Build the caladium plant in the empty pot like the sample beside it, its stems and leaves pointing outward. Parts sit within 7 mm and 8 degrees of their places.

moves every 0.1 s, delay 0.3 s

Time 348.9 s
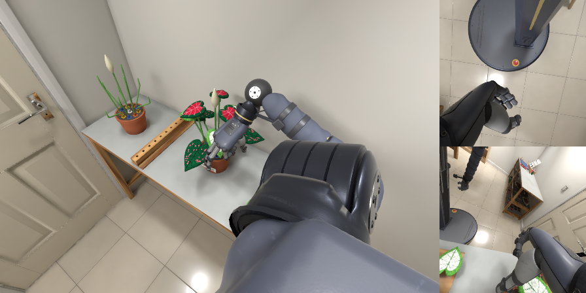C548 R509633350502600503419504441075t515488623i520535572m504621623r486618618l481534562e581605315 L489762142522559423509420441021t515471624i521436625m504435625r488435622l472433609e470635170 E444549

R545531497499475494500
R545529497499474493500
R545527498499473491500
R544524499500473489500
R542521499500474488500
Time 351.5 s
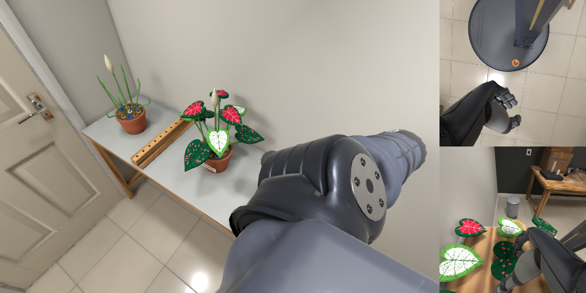C549 R576682348530588538556515419075t515488623i520535572m504621623r486618618l481534562e593586317 L489762142522559423509420441021t515471624i521436625m504435625r488435622l472433609e470635169 E444549

R501508503
R501507502
R501506501
hold
hold
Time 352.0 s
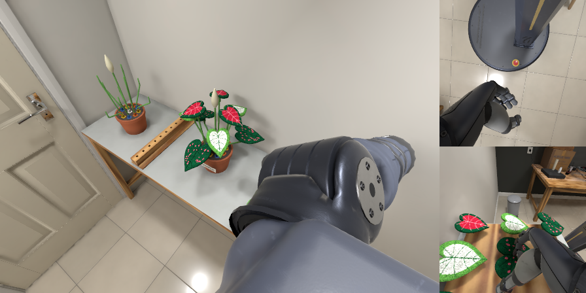C549 R578688350530588538556515419075t515488623i520535572m504621623r486618618l481534562e590590317 L489762142522559423509420441021t515471624i521436625m504435625r488435622l472433609e470635169 E444549

R500500500
hold
Rt499501500m500495502r501496502
Rt497503501m499495502r500496502
Rt498504501r500496502
Rm500495502r500496502
Rt499499500r500496502
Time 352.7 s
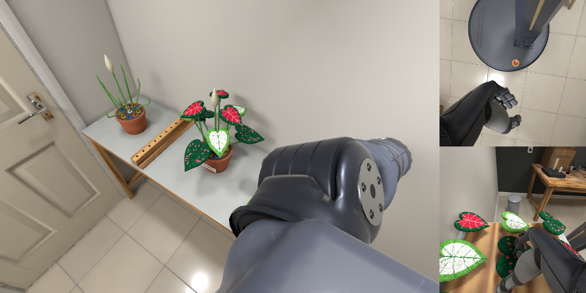C549 R578690350530588538556515419074t515488623i520535572m504621623r487617618l481534562e590591317 L489762142522559423509420441021t515471624i521436625m504435625r488435622l472433609e470635169 E444549

Rt500500499m500495502r500496502
Rt500501500m500495501r500496501
Rt500503500m500495501r500497501
Rt501506501m500495501r500497501
Rm500495501r501496501
